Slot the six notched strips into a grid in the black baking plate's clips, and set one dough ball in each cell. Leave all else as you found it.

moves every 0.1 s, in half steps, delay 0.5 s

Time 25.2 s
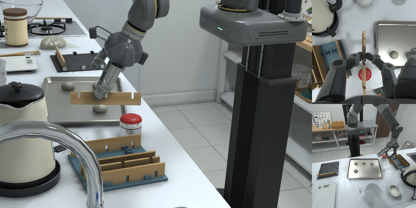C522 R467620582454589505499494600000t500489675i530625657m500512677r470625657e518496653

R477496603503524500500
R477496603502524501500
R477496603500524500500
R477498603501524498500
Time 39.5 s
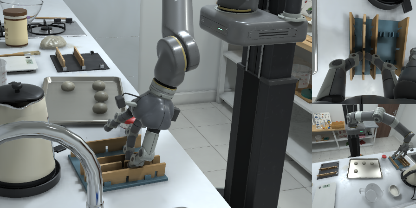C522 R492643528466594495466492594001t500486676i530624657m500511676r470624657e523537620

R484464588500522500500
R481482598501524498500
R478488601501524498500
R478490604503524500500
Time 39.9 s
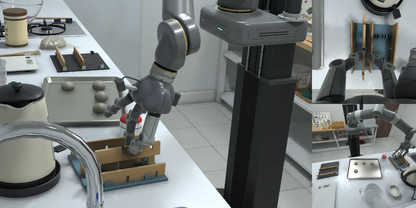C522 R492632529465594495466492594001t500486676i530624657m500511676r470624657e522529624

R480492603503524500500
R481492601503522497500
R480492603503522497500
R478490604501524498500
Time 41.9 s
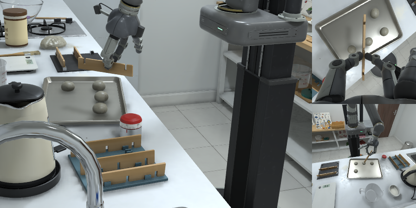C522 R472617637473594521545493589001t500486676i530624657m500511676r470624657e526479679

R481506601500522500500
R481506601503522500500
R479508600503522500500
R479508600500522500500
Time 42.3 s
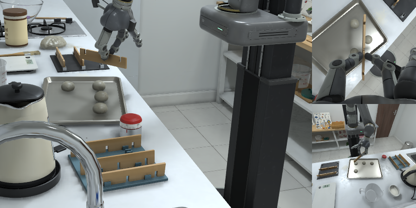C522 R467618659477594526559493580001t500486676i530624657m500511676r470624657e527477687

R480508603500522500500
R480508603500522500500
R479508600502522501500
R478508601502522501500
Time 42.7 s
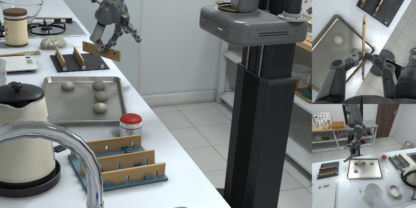C522 R463619682482594529572492569001t500486676i530624657m500511676r470624657e527476694

R478508601500520500500
R480510603500520500500
R481512601502522501500
R481520591502522501500
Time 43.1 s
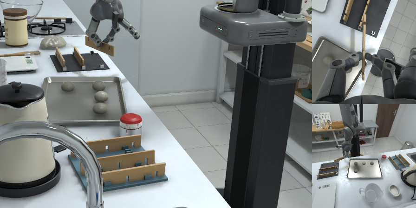C522 R459621705488594531583492555001t500486676i530624657m500511676r470624657e525478702

R483530580502522501500
R488546555
R494558532500504500500
R498552509
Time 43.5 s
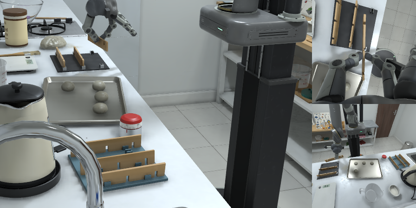C522 R455623728493594533591492541001t500486676i530624657m500511676r470624657e521481710

R499538502
R500520497
R501506498
hold
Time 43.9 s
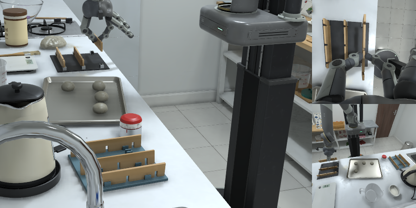C522 R451630745498594534596492528001t500486676i530624657m500511676r470624657e514487717

hold
hold
hold
hold
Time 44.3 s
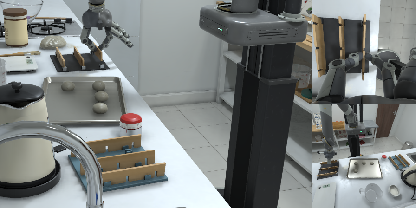C522 R451639746498594534596492527001t500486676i530624657m500511676r470624657e508493718

R500500500
R502504501497498497500
R502506501
R499508502
R498508499498500499500
R500508500
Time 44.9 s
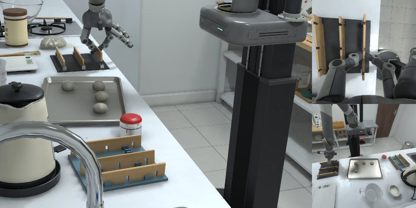C522 R451639746498594534596492528001t500486676i530624657m500511676r470624657e508493718

R500508503
R500506503
R500508500503500503500
R498510499
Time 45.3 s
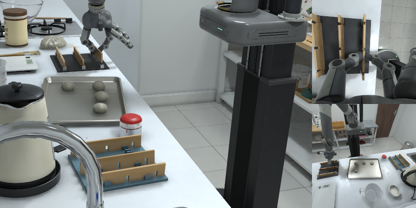C522 R451640746499595533595491528001t500486676i530624657m500511676r470624657e508493719

R500512497506500502500
R501512498507500504500
R501508496506500502500
R501502498
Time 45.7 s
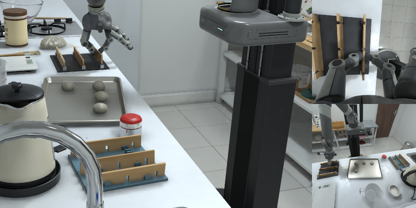C522 R451642747499595532595491528001t500486676i530624657m500511676r470624657e507495720

hold
hold
hold
Rt500490500m500505499
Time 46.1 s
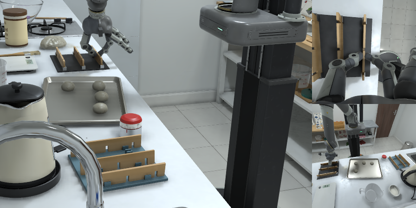C522 R451645746497593536596492528001t500486676i530624657m500511676r470624657e505496716

Rt500493498
Rt500493498
Rt500492500m500507501
Rt500495501m500508502
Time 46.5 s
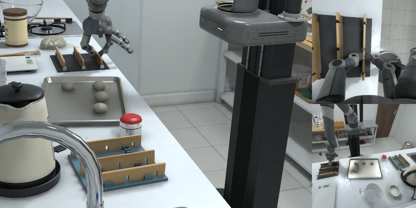C522 R451645746497593537596492528001t500486676i530624657m500511676r470624657e504496715

Rm500507503
Rt500500501m500504502
Rm500501501
hold
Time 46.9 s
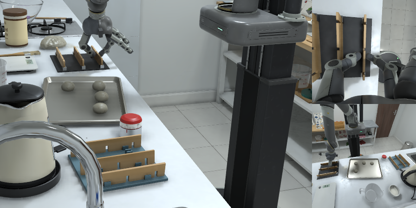C522 R451645746497593537596492528013t500479674i530624657m500515675r470624657e504496715

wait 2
R500482500t500504500m500496500
R501462498
R504438493t500504500m500495500
R503424481500498500500t500504500m500495500
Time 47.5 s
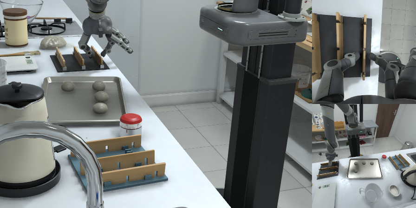C522 R451645746497593537596492528024t500475676i530624657m500523678r470624657e504496715

R505438450498488499500t500504500m500495500
R509462417500478497500t500504500m500496500
R511484400501474498500t500502500i500500501m500497499r500500501
R510496397500474500500t500507497i500496504m500488495r500496504
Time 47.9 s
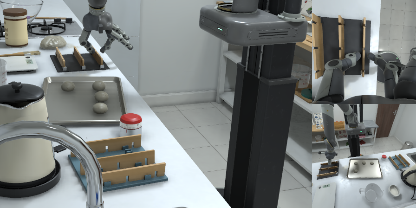C522 R451639746497593537596492528018t500478676i530624657m500519678r470624657e507493715

R513500397498476499500t500501500i500500501m500497499r500500501
R513500397498476499500t500506498i500496504m500492497r500496504
R512500395500474500500t500499502i500502498m500506503r500502498
R513500394500474500500i500502498r500502498
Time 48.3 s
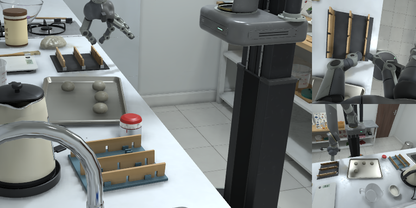C522 R453627733493593536592492539008t500483675i530625657m500514678r470625657e516485711

R515500395498474499500
R513500397498474499500
R512500398498476499500i500504497r500504497
R512502395498476499500
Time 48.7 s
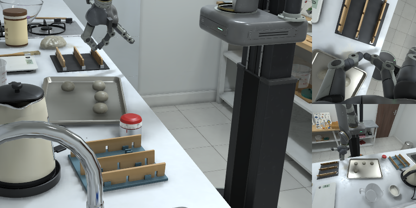C522 R455627710487593534583492556000t500486674i530622660m500507675r470622660e518482702

R512500395500474500500i500502498r500502498
R510500397499474502500
R512500398497474500500
R513500397498474499500
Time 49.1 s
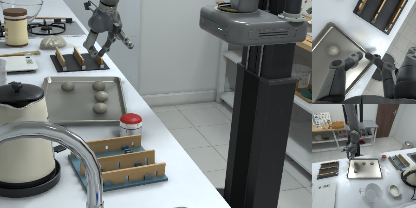C522 R458627686480593531570491571006t500485676i530622659m500513678r470622659e520481693

R512500395500474500500e489514470
R512500395500474500500
R510500397497474500500
R512500398497476500500
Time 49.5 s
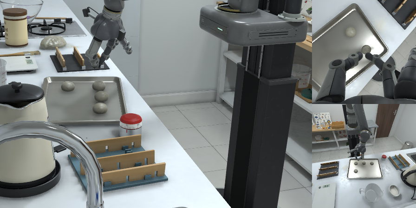C522 R460627663475593526555492583006t500484676i530625656m500513678r470625656e519482685

R513500397500476500500
R513500397500474500500
R512500395497474500500
R510498397497474500500
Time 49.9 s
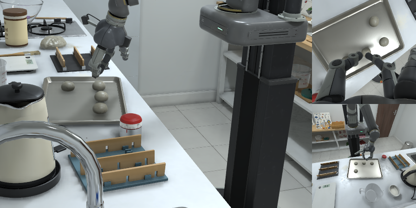C522 R462627640471593521537491592006t500484676i530625656m500513678r470625656e517485678

R512500398500474500500
R513500397499474502500
R510500397497474500500
R510498397497474500500
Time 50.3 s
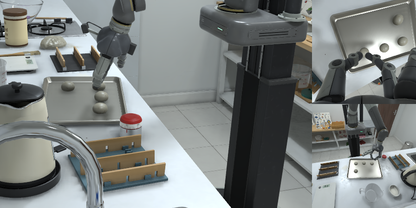C522 R465627617468593515519491598006t500484676i530625656m500513678r470625656e515490669

R512500398497474500500
R513500397497474500500
R510502397499474502500
R509508401499474502500
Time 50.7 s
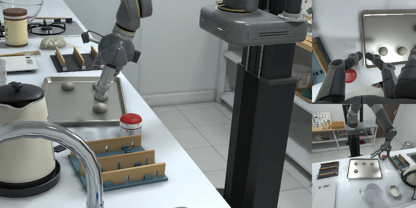C522 R467627594466594508499491600006t500484676i530625656m500513678r470625656e513496660

R508524418497480500500
R507540441497486500500
R503544469497492500500
R502536488
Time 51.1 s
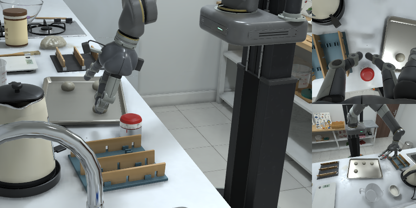C522 R469627570465594500479492598006t500484676i530625656m500513678r470625656e511505651

R498520499
R499506502499500502500
hold
hold
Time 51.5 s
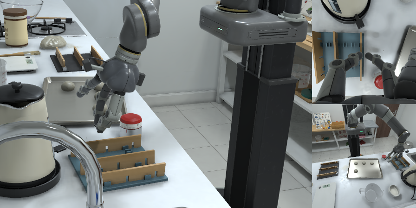C522 R471634554466594496466492594006t500484676i530625657m500513678r470625657e510517641

hold
R499512502
R497524500
R498526499
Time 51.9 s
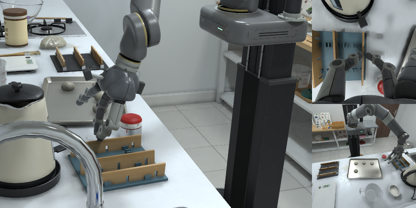C522 R471638553465594495466492594006t500484676i530625657m500513678r470625657e510520639

R498518499
R502514501
R502514501
hold
